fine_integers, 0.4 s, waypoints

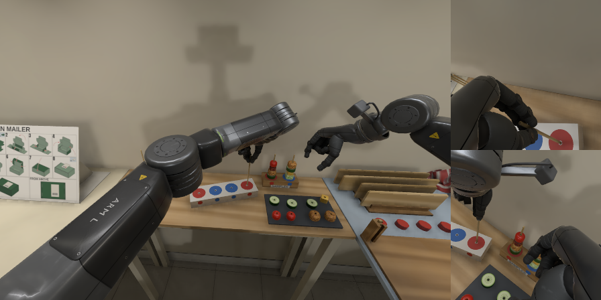R 539 -183 242, -11 33 -94, 94 34 1, 31, tips 15 15 124, 15 78 125, 6 43 75, -10 40 67, -21 39 59. L 621 3 167, 0 0 -100, -62 -78 0, 0, tips 15 -39 125, 21 -54 125, 6 -49 125, -10 -41 59, -21 -40 54. Base. Camera 91 11 542, 83 14 -54, 16 -99 -1
53940,-18262,24239,-16285,-23278,-2990,3065,1510,1502,12439,1539,7784,12541,609,4350,7472,-984,4017,6662,-2098,3940,5937,62148,289,16742,29654,-10335,-5,0,1477,-3920,12463,2149,-5358,12494,643,-4949,12474,-991,-4069,5915,-2147,-4026,5373,0,0,0

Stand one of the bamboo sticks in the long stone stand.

53934,-18288,24243,-16284,-23282,-2984,3097,1531,1483,12460,1541,7804,12543,630,4358,7454,-990,4024,6647,-2133,3933,5988,61579,524,14853,29617,-10447,-15,0,1499,-4123,12415,2129,-5209,12444,640,-4915,12458,-1006,-4051,5893,-2102,-4000,5404,4,-68,2
